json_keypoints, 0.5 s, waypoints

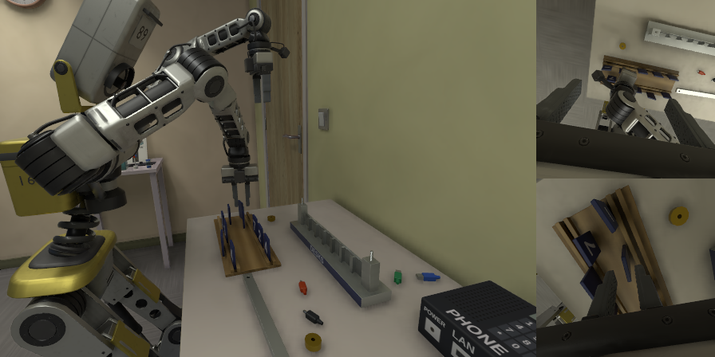R 395 80 92, 0 0 -100, 98 -18 0, 25. L 480 90 411, 0 0 -100, 0 -100 0, 110. Base. Camera 278 -754 392, 23 94 -26, 97 -25 -4
{"right": {"points": [395.1, 79.6, 212.0, 372.4, 83.9, 92.1, 416.7, 75.6, 91.9]}, "left": {"points": [479.7, 90.5, 530.7, 479.7, 25.3, 410.8, 479.7, 155.3, 410.6]}, "base": [0.0, 0.0, 0.000]}

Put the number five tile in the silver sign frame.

{"right": {"points": [395.8, 79.7, 188.0, 373.2, 84.1, 68.1, 417.5, 75.7, 67.9]}, "left": {"points": [479.5, 90.2, 531.0, 479.6, 25.0, 411.1, 479.6, 155.0, 410.9]}}
